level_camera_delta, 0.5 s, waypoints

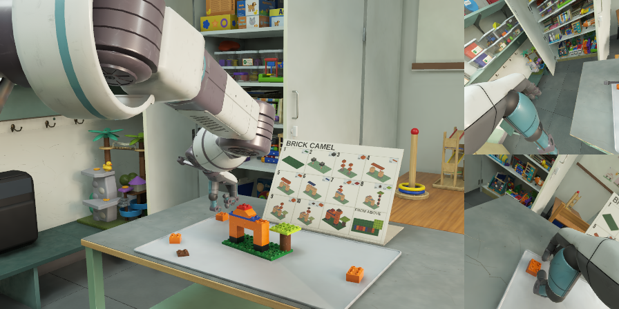R -34 481 1570, 1 100 2, 64 -2 77, 12, tips 24 35 133, 26 81 135, 8 55 93. L -436 57 1385, 0 100 0, 14 0 -99, 119, tips 22 14 152, 30 -130 154, 6 -130 154. Camera 522, 0 18 98, 100 1 0

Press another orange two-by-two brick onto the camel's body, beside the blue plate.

R495519509501500499499t500500500i500500500m500500500 L500499500500500500500
